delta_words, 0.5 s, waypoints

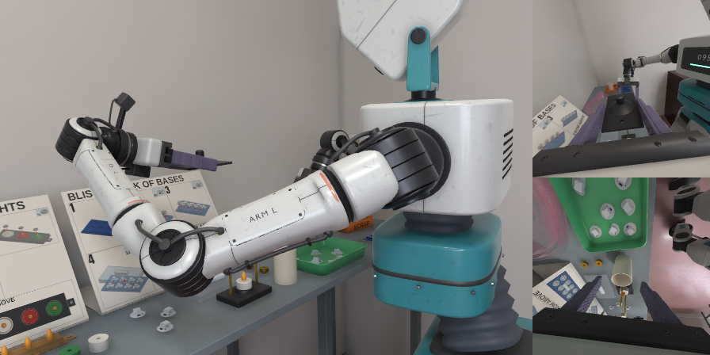R 62 311 1138, -45 85 -27, 51 0 -86, 89. L -147 106 943, 65 26 72, 74 0 -67, 72. Base. Camera 439, -1 15 99, 100 4 0

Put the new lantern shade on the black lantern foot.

R left 7 down 12 near 5 ccw 1 close 2 L right 0 tipaway 0 close 10 B500500500
